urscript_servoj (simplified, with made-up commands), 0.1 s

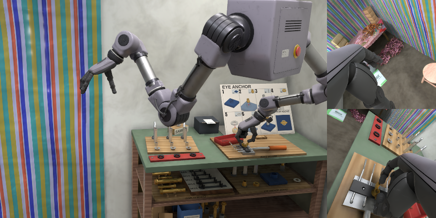R joints -41 35 116 49 -39 -36, 234 -340 55, 0 -1 -100, 78 63 0, 9, tips 15 29 108, 22 63 110, 5 43 74, -11 40 66, -27 37 59. L joints 26 2 115 -26 -109 32, 507 353 383, 5 0 -100, -68 -73 -4, 96, tips 15 12 123, 26 -105 124, 5 -106 125, -16 -106 122, -40 -102 103. Torso joints 766. Base. Camera -596 1169 704, 65 -70 -28, -73 -69 3
right: servoj([-0.7230, 0.6099, 2.0296, 0.8494, -0.6736, -0.6356])
right: rq_move(231)
right: set_thumb([0.015, 0.029, 0.108])
right: set_index([0.022, 0.063, 0.110])
right: set_middle([0.005, 0.043, 0.074])
right: set_ring([-0.011, 0.040, 0.066])
right: set_little([-0.027, 0.037, 0.059])
left: servoj([0.4578, 0.0320, 2.0031, -0.4541, -1.9033, 0.5556])
left: rq_move(0)
left: set_thumb([0.015, 0.012, 0.123])
left: set_index([0.026, -0.105, 0.124])
left: set_middle([0.005, -0.106, 0.125])
left: set_ring([-0.016, -0.106, 0.122])
left: set_little([-0.040, -0.102, 0.103])
set_torso([0.766])
set_base([0.000, 0.000, 0.0000])

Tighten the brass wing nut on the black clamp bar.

right: servoj([-0.5913, 0.7029, 1.9649, 1.2033, -0.9520, -1.1598])
right: rq_move(232)
right: set_index([0.022, 0.064, 0.110])
right: set_little([-0.027, 0.037, 0.060])
left: servoj([0.4569, 0.0337, 2.0040, -0.4523, -1.9032, 0.5564])
set_base([0.000, 0.000, -0.0002])
